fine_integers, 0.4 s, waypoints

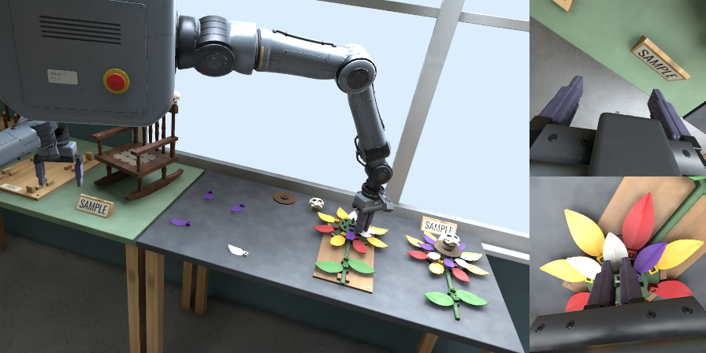R 104 -770 61, 0 0 -100, -34 94 0, 13. L 250 170 123, 0 0 -100, 0 -100 0, 94. Base. Camera -874 -181 739, 87 -21 -45, -17 -98 13
10403,-76958,6055,-5362,30936,-34,1293,24992,16981,12311,-31416,-2,0,9400,0,0,0

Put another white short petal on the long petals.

10410,-76956,5147,-5358,30937,-37,853,24990,16954,12312,-31416,-2,1,9400,-17,6,-1
